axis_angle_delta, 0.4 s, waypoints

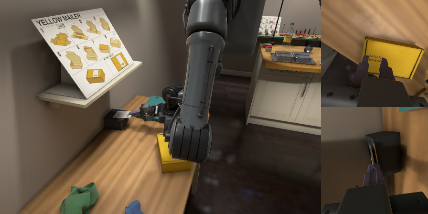R 489 -73 912, 96 12 -26, -26 -3 -97, 0. L 179 164 1007, 9 5 -100, 49 -87 0, 26. Base. Camera -51 826 1569, 32 -80 -51, -93 -37 0

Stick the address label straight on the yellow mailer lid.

right position: -5.5 -0.2 2.7; rotation: 0.02 -0.52 0.86 1.5; gripper: 0.0
left position: 0.0 0.0 0.0
base: 0.0 0.0 0.0
